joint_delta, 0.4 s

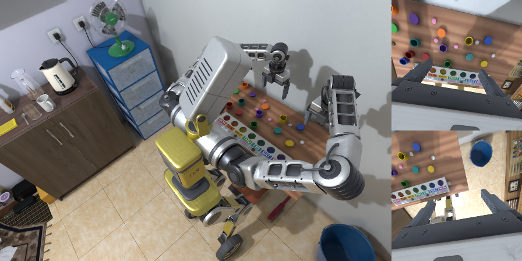R joints -19 129 40 106 -51 92 -143, 368 -285 321, 0 0 -100, 0 -100 0, 110. L joints 106 13 -92 73 -76 96 -119, 491 30 229, 0 0 -100, 0 -100 0, 110. Torso joints 371. Base. Camera -223 -499 1047, 28 57 -78, 79 -59 -15

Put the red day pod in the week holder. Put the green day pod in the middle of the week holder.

R502498499501499501500500 L500497500498500500500500 B502500513
